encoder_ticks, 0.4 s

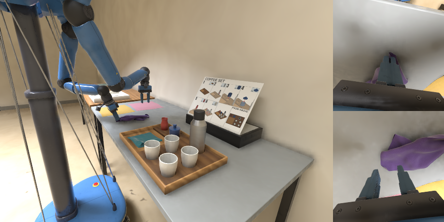R joints -33 25 81 0 -106 -47, 501 62 937, 0 0 -100, -99 17 0, 40. L joints -50 -27 116 -15 -76 51, 278 72 831, 34 -1 -94, 1 100 0, 2. Torso joints 757. Base. Camera -16 -1034 1233, 52 80 -30, 84 -54 2
1667,2336,2965,2045,841,1517,40,1483,1743,3371,1872,1179,2630,2,757,0,0,2048

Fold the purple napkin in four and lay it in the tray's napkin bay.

1665,2339,2945,2045,858,1484,40,1483,1743,3370,1872,1179,2631,5,757,0,0,2048
